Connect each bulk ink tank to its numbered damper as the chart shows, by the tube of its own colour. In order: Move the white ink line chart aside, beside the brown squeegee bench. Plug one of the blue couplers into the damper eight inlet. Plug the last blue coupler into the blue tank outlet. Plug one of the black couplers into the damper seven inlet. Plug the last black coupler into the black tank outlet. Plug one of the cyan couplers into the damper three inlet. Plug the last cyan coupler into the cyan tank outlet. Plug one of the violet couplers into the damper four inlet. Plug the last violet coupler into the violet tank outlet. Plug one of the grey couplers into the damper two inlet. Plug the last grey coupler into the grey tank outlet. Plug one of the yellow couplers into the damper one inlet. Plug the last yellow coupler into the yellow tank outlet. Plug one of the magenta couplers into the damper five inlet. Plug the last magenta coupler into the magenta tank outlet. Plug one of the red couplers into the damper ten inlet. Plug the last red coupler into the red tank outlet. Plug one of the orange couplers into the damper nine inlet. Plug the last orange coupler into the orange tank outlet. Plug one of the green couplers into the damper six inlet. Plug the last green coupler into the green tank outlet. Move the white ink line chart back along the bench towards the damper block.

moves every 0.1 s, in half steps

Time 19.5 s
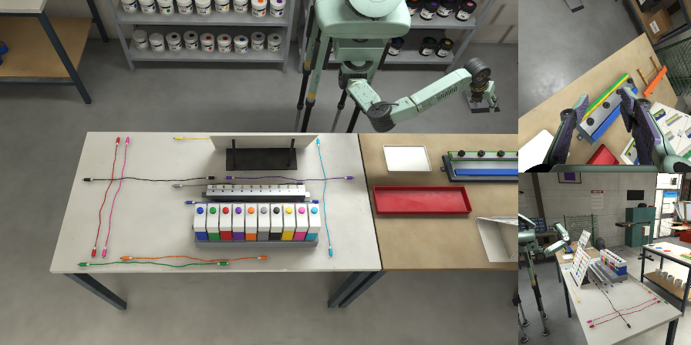C560 R740792501561579501564452440050e627790484

R509408411516532460500
R500408412516530460500
R492408414513528460500
R483406413513526460500
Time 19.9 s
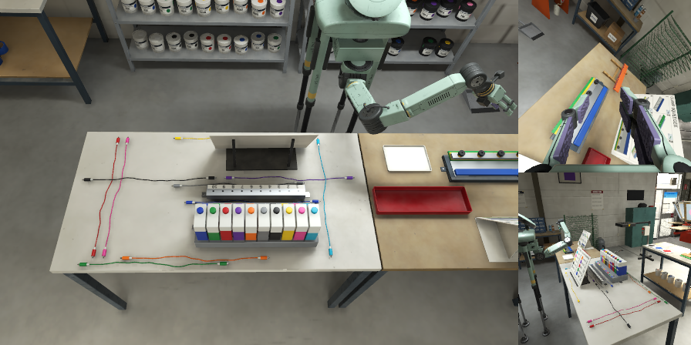C560 R741772482581559494533446423050e620791483

R479408415513526460500
R474410416513524460500
R465410417513522460500e476518496
R458410417513520460500
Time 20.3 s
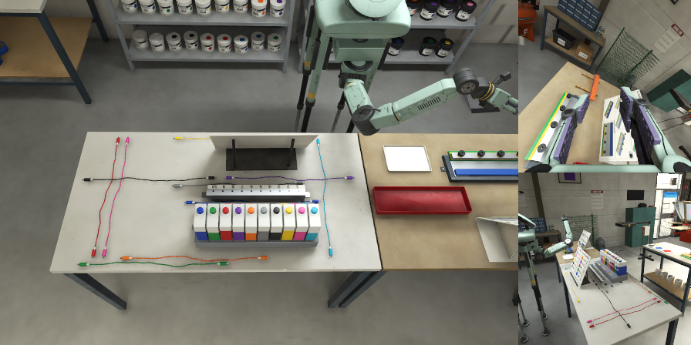C560 R735751463592535483503449414050e614794482

R454412419510520461500
R449414423510520461500
R444416427510518461500
R437416426509516460500
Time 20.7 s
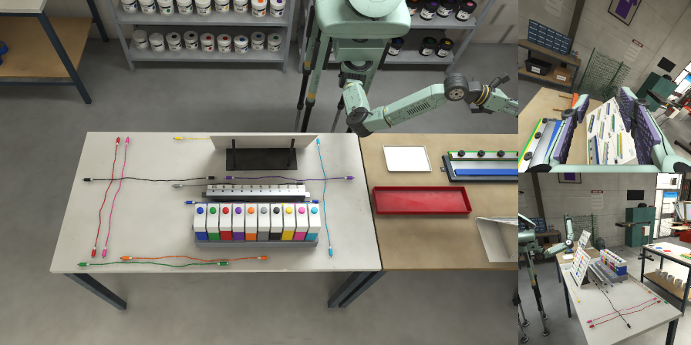C560 R724732446595509472477460411050e609796482

R433420429508516461500
R426420431508516461500
R422422433506514460500e490514498
R418426435505514462500e492514497
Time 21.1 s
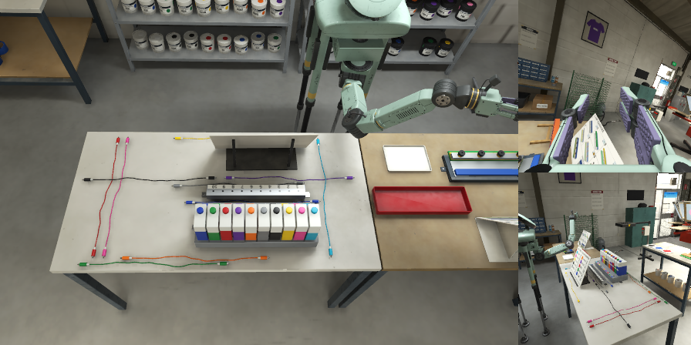C560 R708715431591484461458474413050e606798482

R413428439505514462500
R410430447503512461500
R403432447501512460500
R403440450500512461500
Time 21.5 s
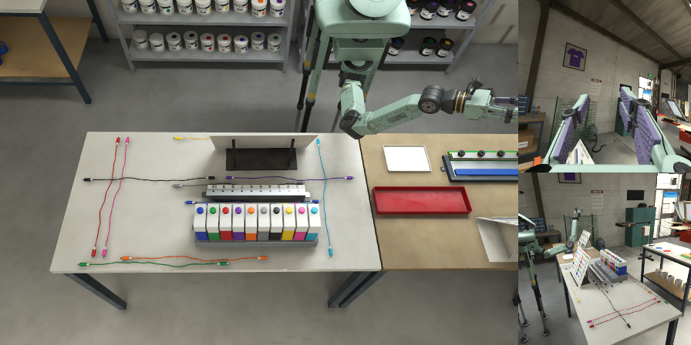C560 R688700418579461453445491417050e604799482

R398442453501512460500
R395444458501512460500
R390446462499510460500e498508499
R386450467498510462500e504510498
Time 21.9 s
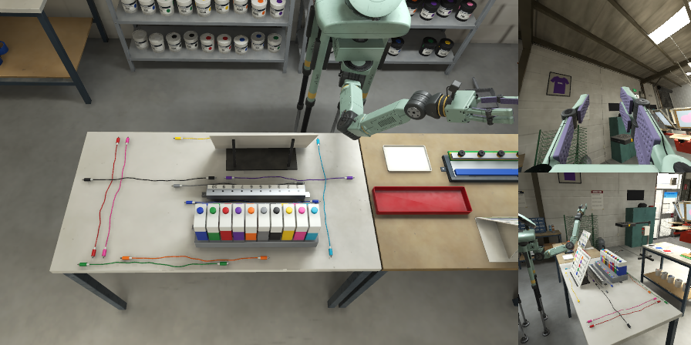C560 R665687409560440447439508421050e602801482

R385456469499512460500
R382460474497512459500
R381466478497512459500
R378470483499512460500
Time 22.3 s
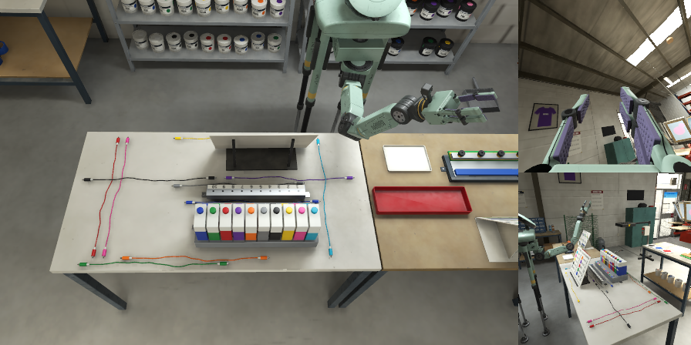C560 R639678404536425444437525426050e604803481

R373474487498512457500
R374480492498512457500
R371488495498514454500
R371494500497514452500e604482502
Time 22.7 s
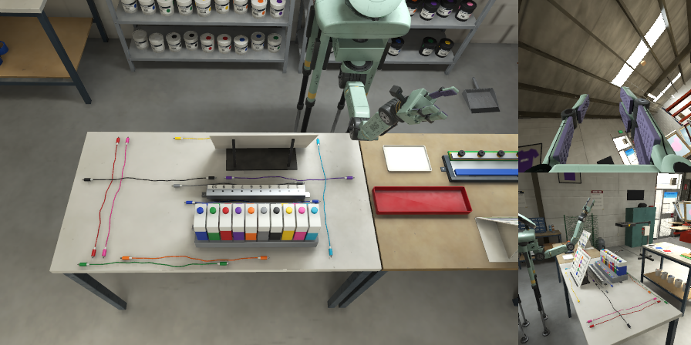C560 R611674402506417444442543431050e615803479

R373502504494514449500e610466511
R378512507489514449500e580464515
R375520511484516450500e535474512
R375524518480516455500e489488502
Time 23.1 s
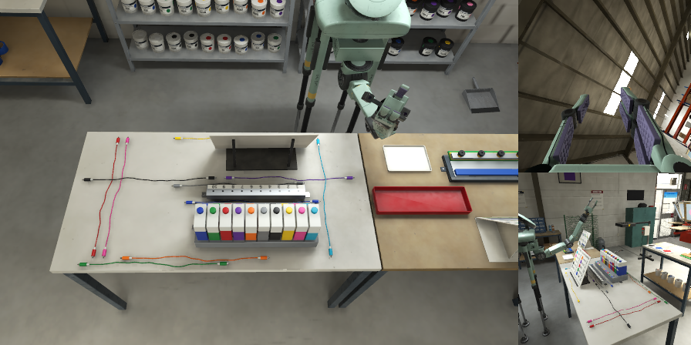C560 R584676404470418452454557432050e629798481

R376528523477516457500
R377536529478516458500
R384544533480516459500
R389550540480516459500
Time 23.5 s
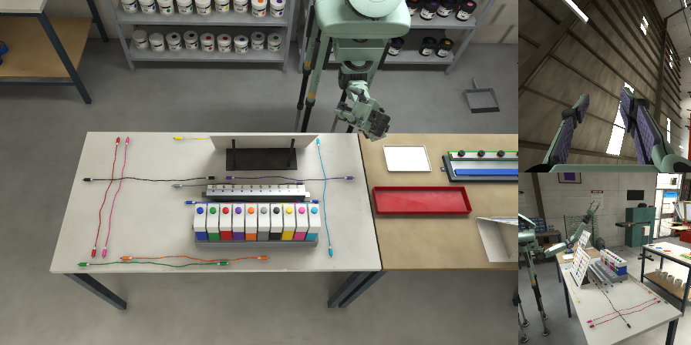C560 R557683410441425470464558427050e620798481

R392558539481516457500
R398566541482518456500e487482505
R403574544483518454500e495478507
R415580545485516455500
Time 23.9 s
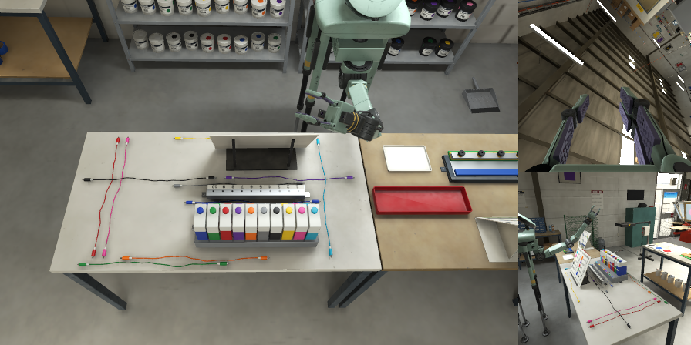C560 R535698419417446488473558423050e617795481

R420586549483518454500
R428592547484518452500
R431598550486520451500
R444600551486520451500
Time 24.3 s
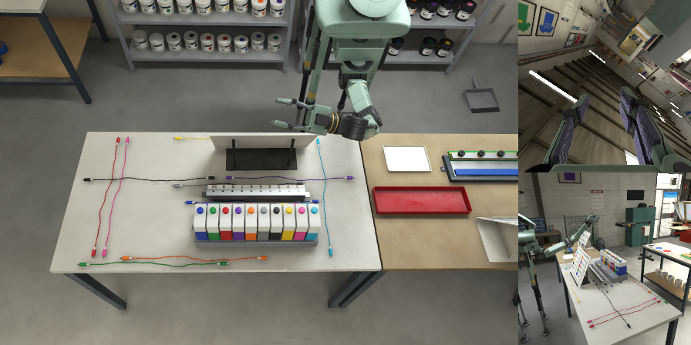C560 R518718429403477505482557420050e614793482

R453606553485520448500e486476510
R463614552486520446500e487474508
R474612550486520446500e483476510
R484616550486522444500e475476512
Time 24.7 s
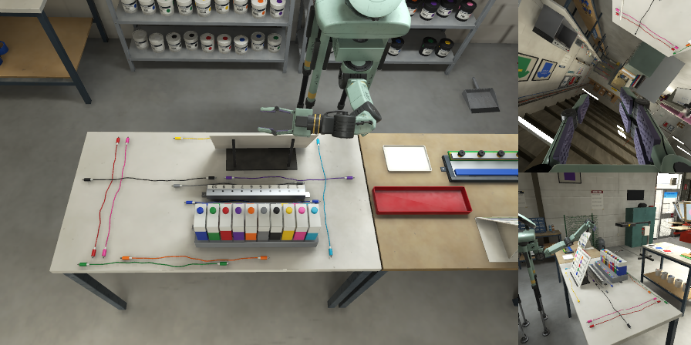C560 R510742440403516520492553416050e612789484

R495620553485524441500e475476512
R509616553488524440500e475476512
R521614551488524438500e471478514
R527602546490524442500e468480514
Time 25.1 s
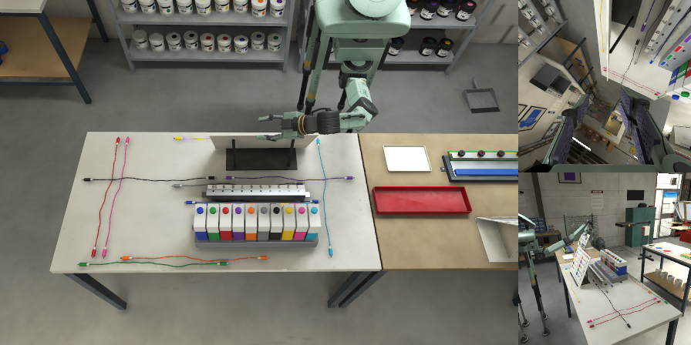C560 R511767451424557531499547412050e607785486

R528582537491520450500e470486511
R525560527493516461500e478490511
R517536517497510476500e484494506
R509518509499506487500
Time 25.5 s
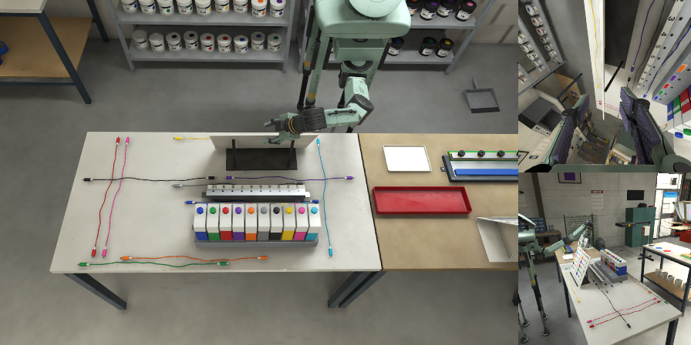C560 R516781457448577536501543410050e603783488

hold
hold
hold
R500506503
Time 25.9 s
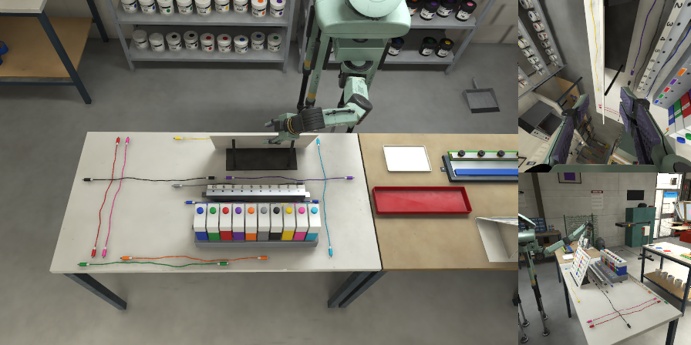C560 R517782458450578536501543410050e602783488

R500514507
R499528512
R500538517
R501544520
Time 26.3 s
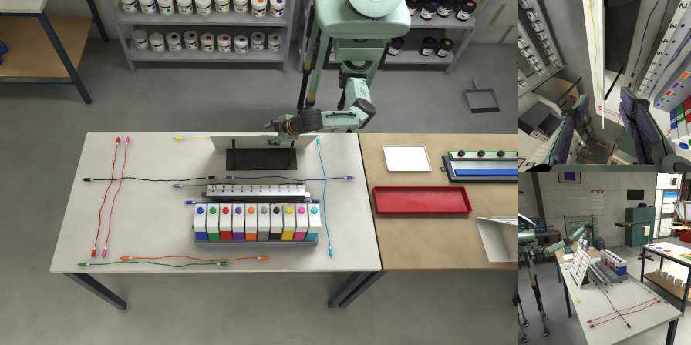C560 R516787460450578536501542409050e608787485

R500546522
R500544522e534526487
R501540520
R501530513
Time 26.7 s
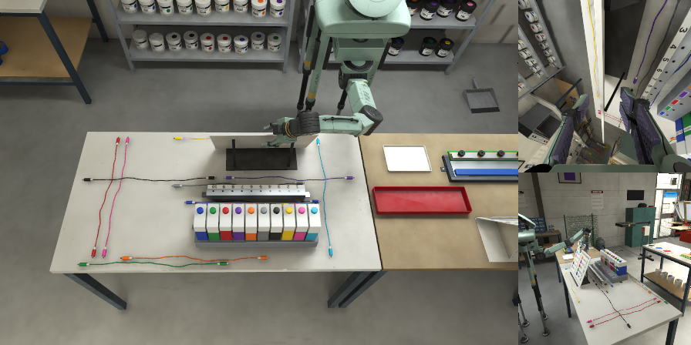C560 R516797465449578536501542409050e615794482

R500520507
R499510504
hold
hold
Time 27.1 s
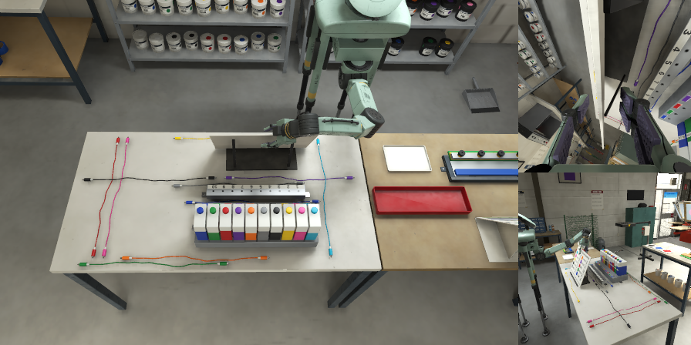C560 R516799466449578536501543410050e617796481

R500500500500500500460
R500500500500500500460
R500500500500500500460
R500500500500500500460
